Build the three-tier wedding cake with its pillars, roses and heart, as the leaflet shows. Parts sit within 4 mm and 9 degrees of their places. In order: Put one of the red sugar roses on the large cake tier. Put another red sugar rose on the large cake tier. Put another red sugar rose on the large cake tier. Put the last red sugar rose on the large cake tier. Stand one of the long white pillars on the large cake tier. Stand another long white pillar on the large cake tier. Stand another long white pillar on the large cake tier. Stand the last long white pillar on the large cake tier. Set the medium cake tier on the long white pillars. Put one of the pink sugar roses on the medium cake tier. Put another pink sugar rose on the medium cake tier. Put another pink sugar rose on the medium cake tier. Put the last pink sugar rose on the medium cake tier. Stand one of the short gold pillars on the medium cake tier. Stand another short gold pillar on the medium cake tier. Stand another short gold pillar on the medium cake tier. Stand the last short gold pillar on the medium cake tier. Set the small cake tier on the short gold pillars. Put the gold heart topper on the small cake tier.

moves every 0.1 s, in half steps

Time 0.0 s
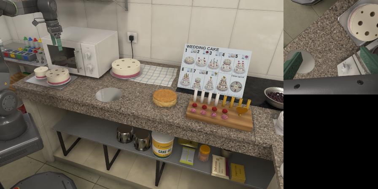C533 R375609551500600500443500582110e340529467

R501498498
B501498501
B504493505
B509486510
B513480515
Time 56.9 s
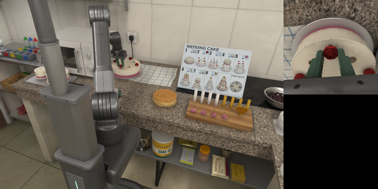C533 R463664599509597523407500536027e451556509

R501514498
hold
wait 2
R501498496500500500515
hold
hold
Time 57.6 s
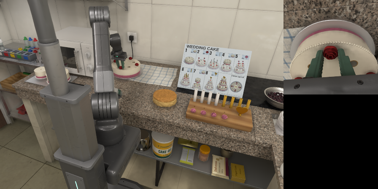C533 R463666599509597523407500536027e451557510

hold
hold
hold
R501488498
R501472498
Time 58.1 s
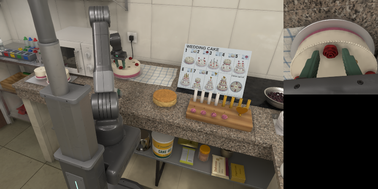C533 R463665599509597523407500536042e451557509

R509454492500500500488
R521442481
R541444463503500499500
R568462438
R586478422503500499500
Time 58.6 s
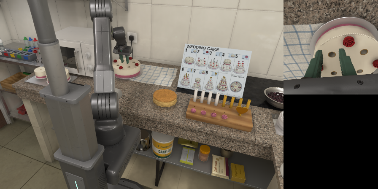C533 R475652589509596525407500536030e456548499

R593490419504500499500
R596494417505500497500
R596492415505500497500
R594492415507500498500
R594494415508500496500
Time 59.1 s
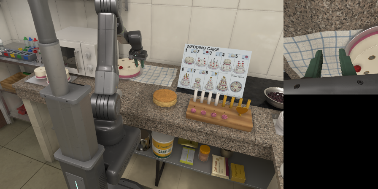C533 R499651568510595530407499536030e467538483

R594494417508500496500
R594492417508500496500
R596492417508502496500
R596492417508502496500
R594492417508500496500
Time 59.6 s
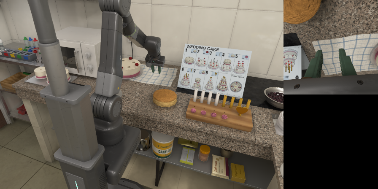C533 R528649543514592538407499536030e475533469

R594492417508500494500
R594494417508500496500
R594494417506500496500
R594492417506500496500
R594492417505500497500
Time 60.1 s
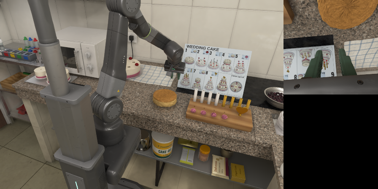C533 R554647520517588544407500536030e484532460

R594494417505500497500
R593494419
R583500426501500498500
R566512437501500498500
R545522458
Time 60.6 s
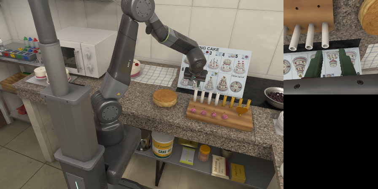C533 R577649500517587547406500535030e497535455

R521526480
R504520495
R498508499
R498502499
hold
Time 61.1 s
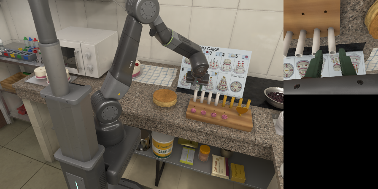C533 R578652498518587547407500536030e501537455

hold
hold
hold
R493498502
hold
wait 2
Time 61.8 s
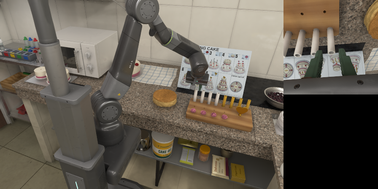C533 R578652499518587547407500536030e501537455

R503504516
R509510532
R512516542
R514522542
R508534528
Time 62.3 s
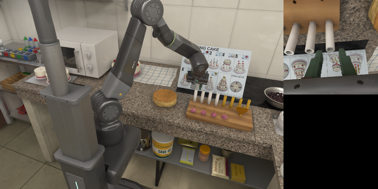C533 R581657508518587546407500535030e506540460

R501542509
R498538499
R496530499
R496514499
hold
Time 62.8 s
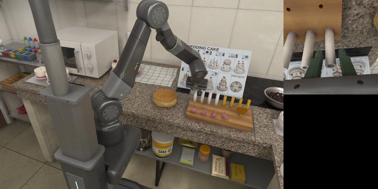C533 R581665508518587547407500536030e511544464

hold
R498498499502500501482
R498500499
hold
hold
hold
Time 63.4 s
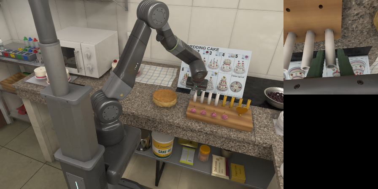C533 R581665508517586547407499536018e511544463

hold
hold
R498498499501500498493
R498498499501500498504
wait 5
R496488499
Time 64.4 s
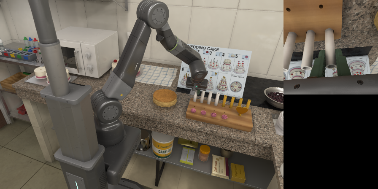C533 R581665508518586547407500536018e511544463

R496478499
R496462499
R495446503
R485434514
R469432532
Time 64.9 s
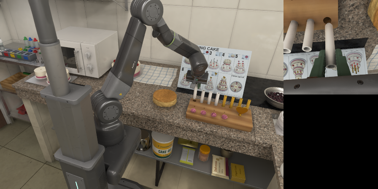C533 R580654509518586547407500536018e504539461

R443450560500496500500
R421472582500494500500
R411486593500492500500
R408488597500490500500
R406490598500488500500
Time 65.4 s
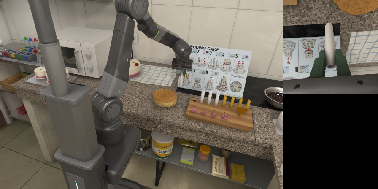C533 R560646532515587548405500530018e490535465

R406490598502486501500
R408490597502484501500
R408490597502484501500
R408490597502484501500
R406490596502482501500
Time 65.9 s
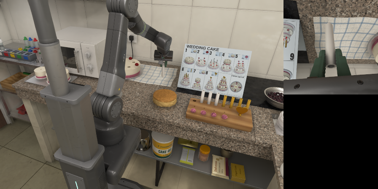C533 R534644559508586550401500516017e481536474

R406490596502482501500
R409490595502482501500
R409490595502482501500
R409490595502484501500
R409490595502484501500
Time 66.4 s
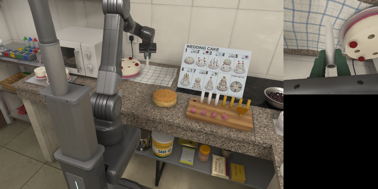C533 R509641587500586551400500500017e474541486

R409490595500484500500
R409490595500486500500
R409490595502488501500
R411490595502490501500
R412492592501492503500
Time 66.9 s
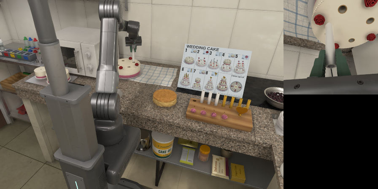C533 R484639614494586550401500487017e465550502

R424502579502494501500
R440512563
R465520537
R488524513
R498514499
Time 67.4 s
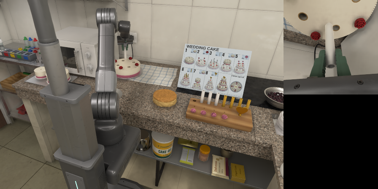C533 R470643629492586550401500485017e459560513

hold
hold
R503498499
R500498500
R492500512
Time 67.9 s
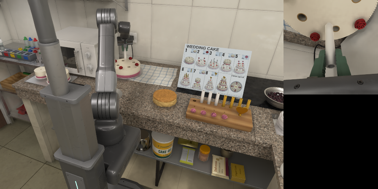C533 R469644629492586551401500485017e459560514

R481500527498500499500
R474508536
R474518534498500499500
R485536520
R496550505
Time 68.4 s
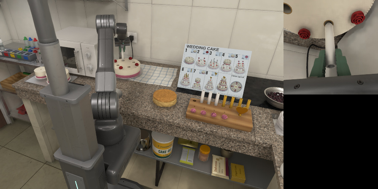C533 R464651638493587549401501484018e456569521

R503556497
R501556496
R501546498
R501532496
R501516496
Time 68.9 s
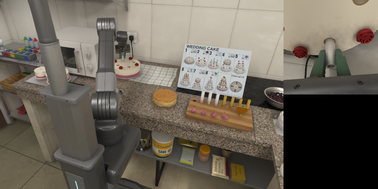C533 R464663637493587549401500485017e456574524

hold
R501498498499500502500
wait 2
R501498496
hold
R501498496500500500513
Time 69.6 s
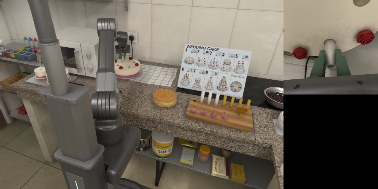C533 R464663637492587549401500485017e456574525

hold
hold
hold
hold
hold
R501494498
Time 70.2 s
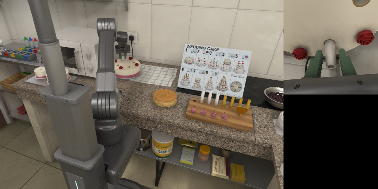C533 R464663637492587549401500485030e456574525

R501488498
R501474498
R501460496
R509446490
R520436477
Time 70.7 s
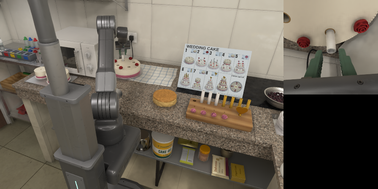C533 R465655637492587549401500485030e457570522

R540444454500502500500
R564466426500504500500
R579484410500504500500
R584494403498506499500
R586498402497508501500
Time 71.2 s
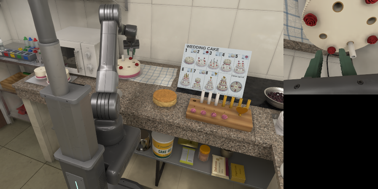C533 R484647614494587549401500489030e464554507

R587498400497510501500
R589498400498512499500
R586498402498512499500
R586498402496512499500
R586498402496514499500
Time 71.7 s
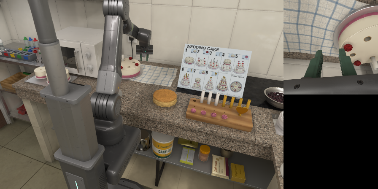C533 R508647587500588548400500500030e474544491

R586498402496514501500
R586498402496514501500
R586498402498516499500
R586498402498516499500
R586498402496514499500
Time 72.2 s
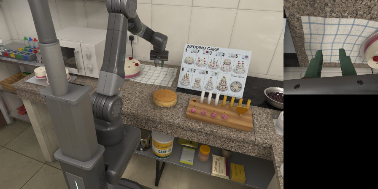C533 R530647562505589546401499513030e481538478

R586498402496514499500
R584498401496514499500
R584498401497514501500
R586498402498514499500
R586498402496512499500
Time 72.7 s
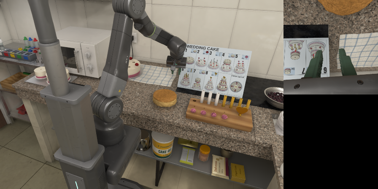C533 R557647532511590543404499527030e489536467

R584498401496510499500
R584498401498510499500
R584498403498508499500
R584498403498506499500
R574504412498506499500
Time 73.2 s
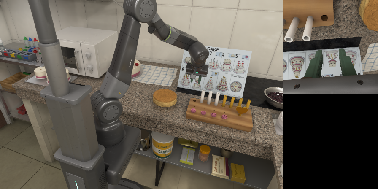C533 R580646505514590541406500534030e499537459

R561516427
R541524450
R521526475500502500500
R504520493
R499510497
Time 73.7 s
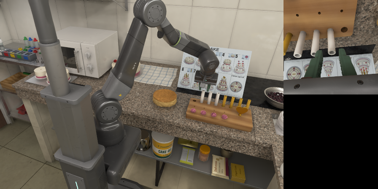C533 R588652496515590540407499536030e508541457

hold
hold
hold
R502502513
R506508527
R509516537
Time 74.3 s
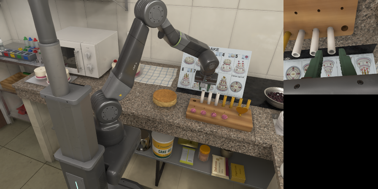C533 R589653499515590540407500536030e509542459

R511522537
R507534523
R500544506
R498538499
R496528499
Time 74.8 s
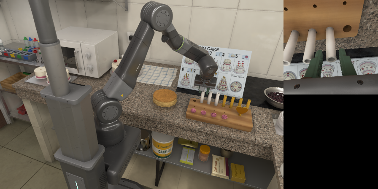C533 R591663504515591540407500536030e516547464

R496514499
hold
hold
R498498499498500499482
hold
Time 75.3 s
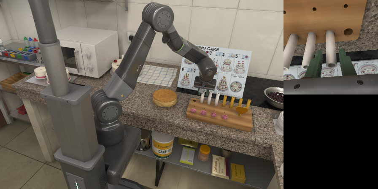C533 R591665504515591539407500536030e517547464

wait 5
R496500499500500500493
R496500499500500500504
hold
hold
hold
hold
R498490499
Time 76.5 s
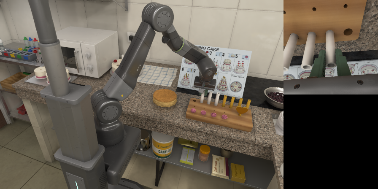C533 R591665504515591539407500536018e516547464

R498478499
R498460499
R496446501
R485434514
R469430532
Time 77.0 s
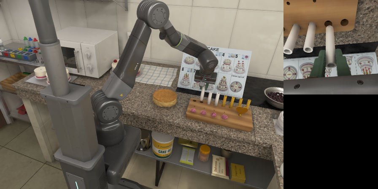C533 R590654505515591539407500536018e510543462

R445444560
R423466583
R415480595
R413482596
R413484596
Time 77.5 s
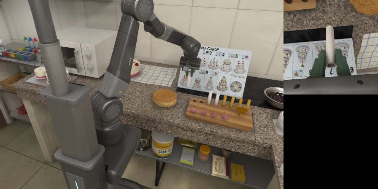C533 R570644528515591539407500536018e495538467

R413482596
R411484595
R411484595
R413484596
R415484597
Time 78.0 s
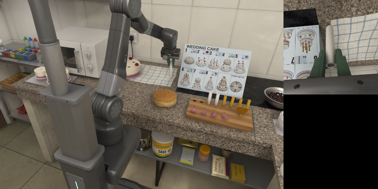C533 R546640555515591539407500536018e484537475

R415482597
R413482594
R413484594
R413484596
R413482596
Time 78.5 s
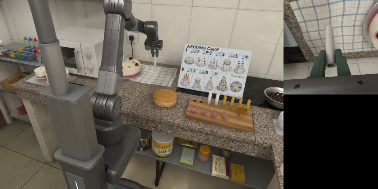C533 R523636582515591539407500536018e475541487

R413482594
R415484595
R415486595
R416494593
R422506586
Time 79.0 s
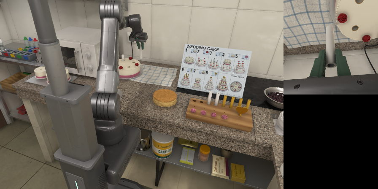C533 R499633610515591538407500536018e466550502

R439528567
R459548544
R480546523
R494534506
R501516498
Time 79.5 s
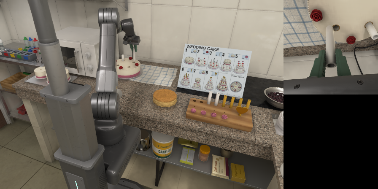C533 R489643621515591539407500536018e462559513

R501504496
R501498496
hold
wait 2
R503496497
R506496496
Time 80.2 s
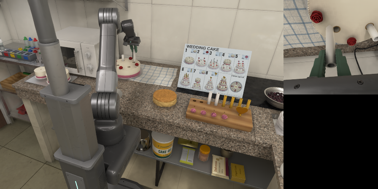C533 R489644621515591539407500536018e462559513

hold
hold
hold
R495500509
R491502522
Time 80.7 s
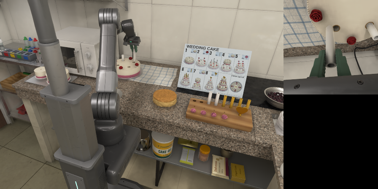C533 R489644623515591539407500536018e462560513

R490508530
R490518530
R495534517
R499550504
R501558496
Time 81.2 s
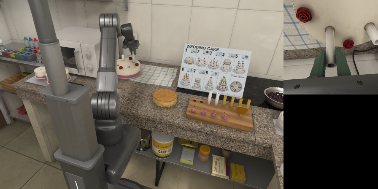C533 R487652628515591539407500536018e461567520

R501556496
R501546496
R501534496
R501516496
hold
